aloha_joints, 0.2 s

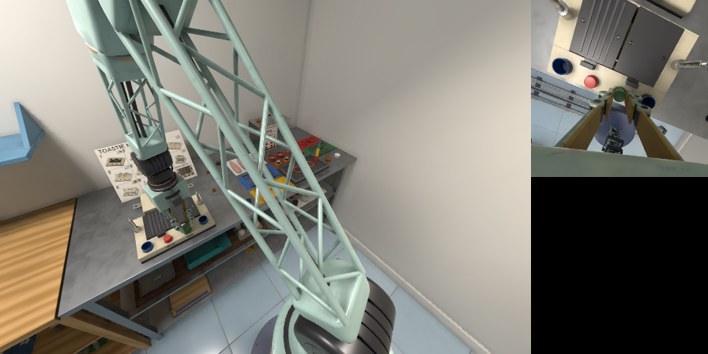R joints -17 34 123 1 23 2, 622 188 92, -1 0 -100, 25 -97 -1, 28. Torso joints 154. Base. Camera 49 161 743, 63 -44 -64, -57 -82 0
[-0.303, 0.591, 2.154, 0.017, 0.403, 0.031, 0.16, 0.154, 0.000, 0.000, 0.000]

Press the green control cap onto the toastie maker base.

[-0.304, 0.601, 2.157, 0.017, 0.389, 0.030, 0.11, 0.154, 0.000, 0.000, 0.000]
